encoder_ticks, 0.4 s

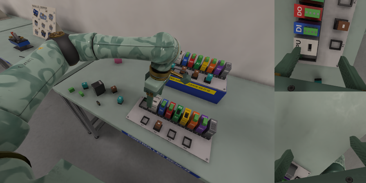R joints 124 73 -97 92 149 -136 115, 452 -469 251, 0 1 -100, -70 -71 0, 110. L joints 99 25 -88 103 127 -113 11, 460 73 129, 0 1 -100, -97 24 0, 74. Torso joints 296. Base. Head 22 47. Camera 157 30 482, 64 26 -73, 37 -93 0
3459,2883,947,3092,3747,499,3359,110,3176,2333,1046,3220,3497,766,2175,74,296,0,0,2048,2297,2578

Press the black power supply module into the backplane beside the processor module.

3457,2884,947,3093,3745,500,3358,110,3139,2529,1072,3315,3486,748,2037,80,297,0,0,2048,2296,2578
